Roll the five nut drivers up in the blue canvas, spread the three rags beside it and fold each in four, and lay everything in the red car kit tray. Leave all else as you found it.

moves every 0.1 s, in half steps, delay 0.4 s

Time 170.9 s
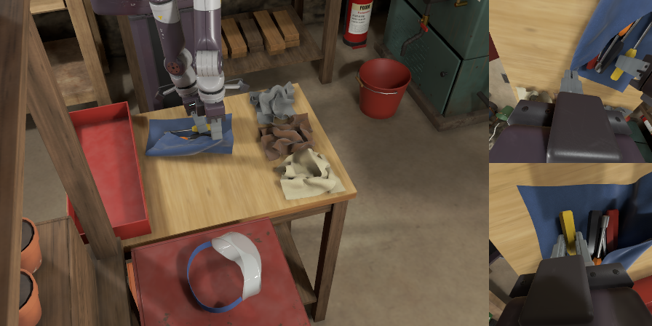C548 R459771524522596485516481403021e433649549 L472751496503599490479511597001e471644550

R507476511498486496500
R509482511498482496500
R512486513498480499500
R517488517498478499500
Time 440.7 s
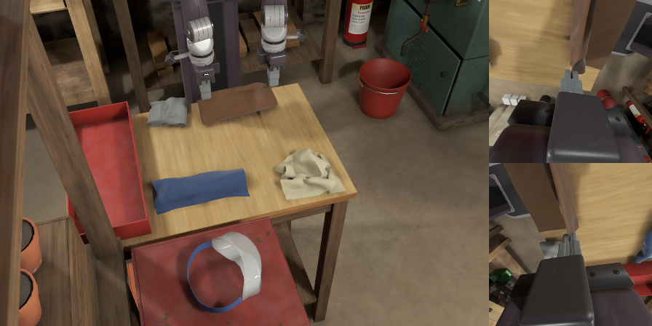C548 R462748536500600500525500403002e450627561 L513748551500600500475500597002e512627579

R489532538 L492532540
R491536532 L493536533
R492540525 L494540529
R492546519e514544480 L496548523e495546496
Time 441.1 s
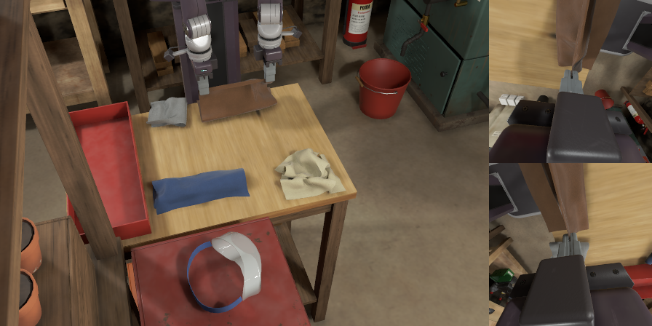C548 R460752545500600500525500403002e451628562 L510752560500600500475500597002e510628580

R494552513 L499554517
R496546507 L499546510
R497534503 L502532504
R497516503 L500516503
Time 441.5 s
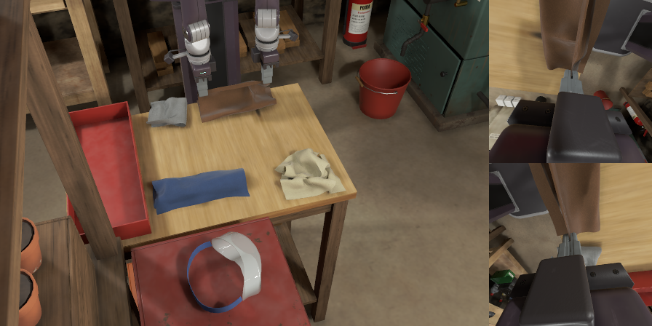C548 R458760552500600500525500403002e454634561 L509760567500600500475500597002e509634578

R497504503e503506497 Le501510514
Re504502495
hold
hold
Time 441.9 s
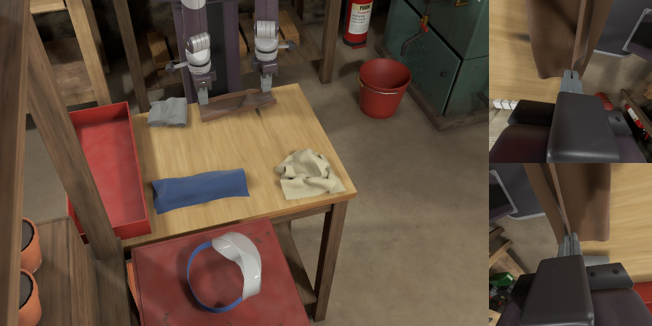C548 R458770553500600500525500403002e456643558 L508769569500600500475500597002e508643577

L502502501
hold
R499496502 L502498501
R501484496 L501484496500496500500
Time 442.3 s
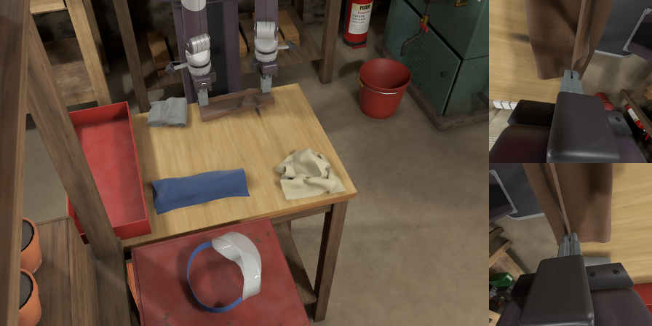C548 R458770553500600500525500403002e456643557 L508770569500600500475500597002e508644579

R503470490 L503470487500494500500
R506462484 L504462480500492500500
R507462480 L504460477500488500500
R508460475 L506458471501486498500
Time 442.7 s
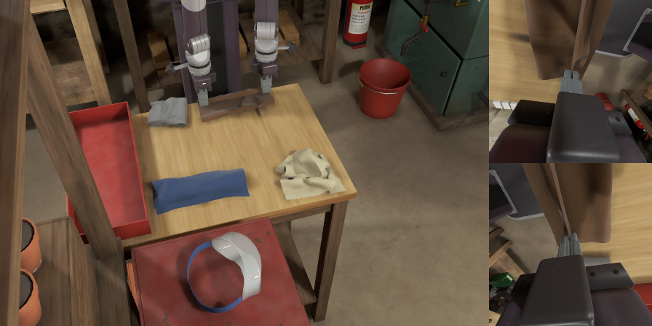C548 R458770553500600500525500403002e456643557 L508770569500600500475500597002e508644579

R512454461 L509454455501482498500
R515454448 L514454443500480500500
R516460438 L517458433500478500500
R516472438 L518472432500478500500
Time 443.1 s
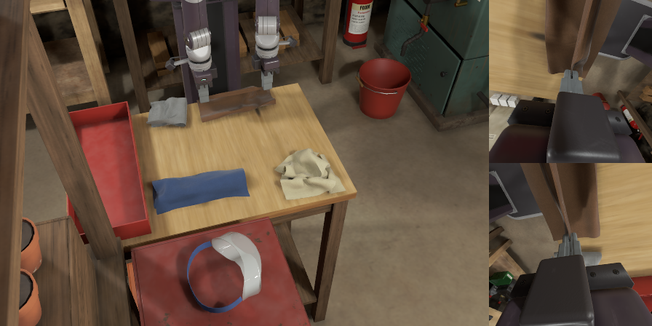C548 R459763549500600500525500403002e455637558 L509763565500600500469500595002e509638580

R516490438 L517488433498478499500
R515502445 L513502441498482499500
R513506453 L513506451498484499500
R508502475 L508502472497484500500
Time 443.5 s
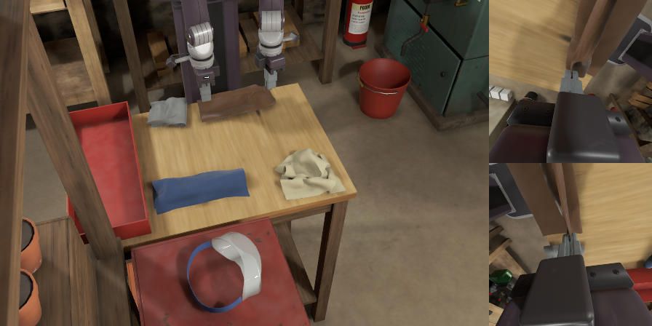C548 R462754538500600500525500403002e452631559 L512754553500600500456500590002e511633580

R498492506 L499492504499484502500
R491484532 L491484532500486500500
R487482549 L487482549500486500500
R483488557 L486488557500486500500
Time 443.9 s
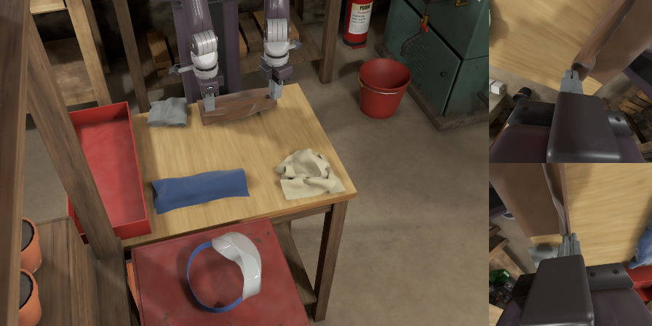C548 R465753526500600500525501403002e452635556 L515753539501600501443500582002e513637576

R483498557 L485498558501488498500
R485508555502498501500 L486508557501490498500
R486514551 L488516555500490500500
R486518548 L489520551500492500500
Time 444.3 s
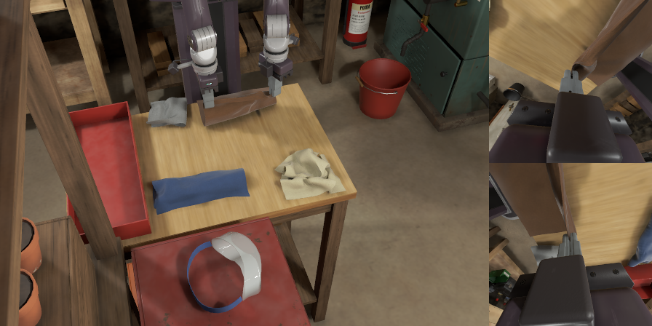C548 R464751531500600499525500403002e451631558 L514751544500600500435500576002e513633579

R487522544 L489524543500494500500
R490526536 L492528538
R490534531 L494534532
R492540525 L495540527500498500500
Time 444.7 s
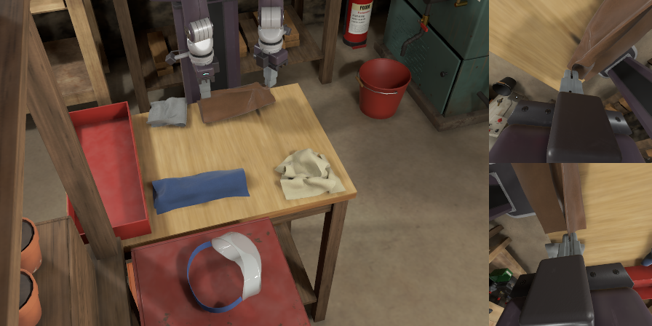C548 R461753542500600500526500403002e452629561 L511752556501600500429501570002e510630582

R493546520 L496546520
R494548513 L497550516
R496540507 L499540507500502500500
R499526502 L502526504500504500500
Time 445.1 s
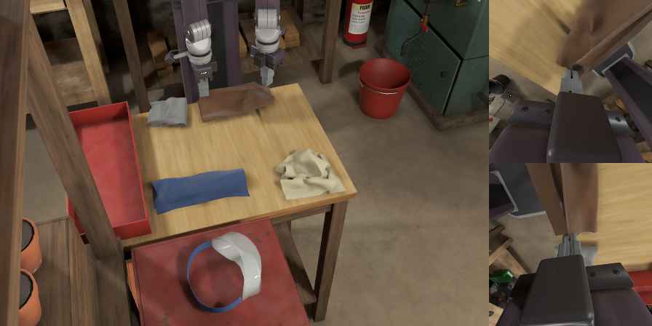C548 R459759550500600500526500403002e454633560 L509758564500600500427500568002e509634581

Re514514480 L502512501
R499502502
L502500501
hold
